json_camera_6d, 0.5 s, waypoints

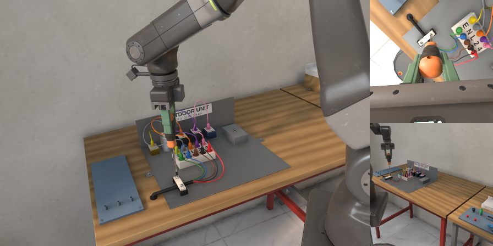R -40 7 758, 9 88 46, 23 -47 85, 31. Base. Camera 1333, -10 -88 -46
{"arm": {"position": [-0.040, 0.007, 0.758], "rotation": [-0.970, -0.033, 0.243, 0.229, -0.470, 0.852], "gripper": 0.031}, "base": [0.000, 0.000, 0.000]}

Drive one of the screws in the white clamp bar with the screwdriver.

{"arm": {"position": [-0.040, 0.007, 0.758], "rotation": [-0.612, 0.405, -0.679, -0.787, -0.222, 0.576], "gripper": 0.022}, "base": [0.000, 0.000, 0.000]}
